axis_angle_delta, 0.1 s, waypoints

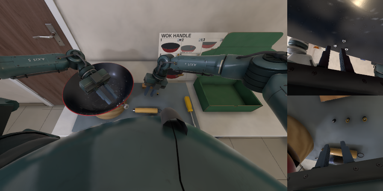R 445 59 886, -21 30 -93, 26 -90 -35, 29. L 305 196 998, -40 -75 -52, 90 -42 -8, 24. Base. Head 12 55. Camera 100 15 1365, 56 12 -82, 21 -98 0

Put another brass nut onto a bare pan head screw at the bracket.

right position: 3.5 -0.5 -1.0; rotation: -0.27 -0.71 0.65 22.9
left position: 0.0 0.0 0.0; rotation: 0.41 0.75 0.53 42.3
base: 0.0 0.1 0.0
head: 0.1 -0.7
